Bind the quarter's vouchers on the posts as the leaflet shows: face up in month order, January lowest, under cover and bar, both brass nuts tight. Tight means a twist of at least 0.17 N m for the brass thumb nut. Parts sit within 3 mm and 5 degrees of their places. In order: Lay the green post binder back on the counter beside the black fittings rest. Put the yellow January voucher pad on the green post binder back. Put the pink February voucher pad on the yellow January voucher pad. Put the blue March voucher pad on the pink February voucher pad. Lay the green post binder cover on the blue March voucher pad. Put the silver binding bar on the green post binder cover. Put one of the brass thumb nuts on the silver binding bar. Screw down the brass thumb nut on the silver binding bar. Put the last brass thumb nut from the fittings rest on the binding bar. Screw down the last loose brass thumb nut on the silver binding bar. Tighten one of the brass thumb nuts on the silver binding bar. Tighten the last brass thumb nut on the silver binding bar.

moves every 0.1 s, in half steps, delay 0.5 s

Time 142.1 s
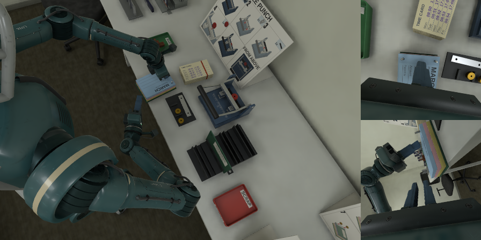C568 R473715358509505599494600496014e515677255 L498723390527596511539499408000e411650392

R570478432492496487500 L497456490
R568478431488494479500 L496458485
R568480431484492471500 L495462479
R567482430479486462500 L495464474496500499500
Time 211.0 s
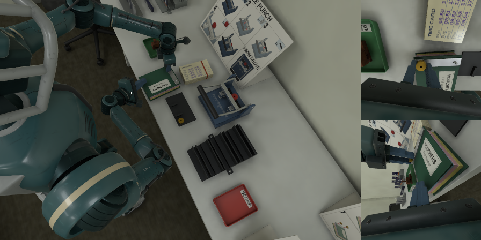C568 R473722387554537576515584449000e492693286 L500724402500600500520500402028e428646401

L500502500500454500496e503494500
L500502500498408499500
L502500501498390499500
L499502502500390500500
L502502501501390498500e502498501
L500500500501396498494
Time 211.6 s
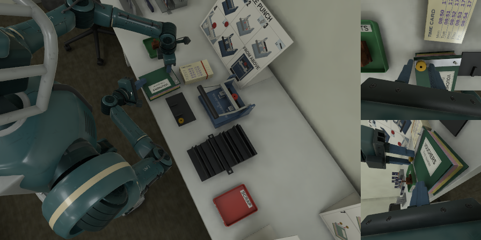C568 R473722387554537576515584449000e492693286 L500724402500600500524500403037e428645401

L500498500500438500500
L500502500499490502494
L502502501499548502500
L500502500500590500494
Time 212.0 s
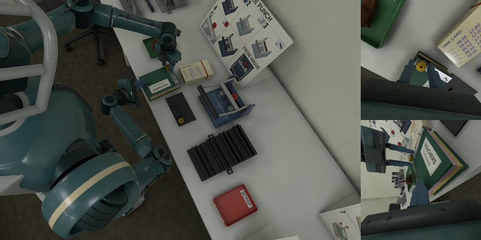C568 R473722387554537576515584449000e492693286 L500724402500600500587500450034e428646401

L499502502500606500500
L500502500499602502500e503494500
L500502500499566502500
hold
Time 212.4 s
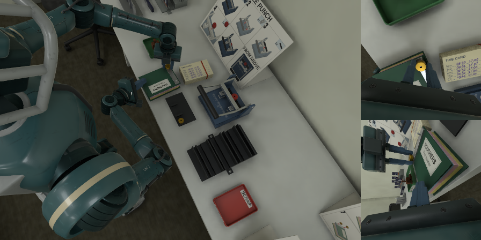C568 R473722387554537576515584449000e492693286 L500724402500600500598500479024e428646401

hold
hold
L500500500500544500500
L500500500500582500500
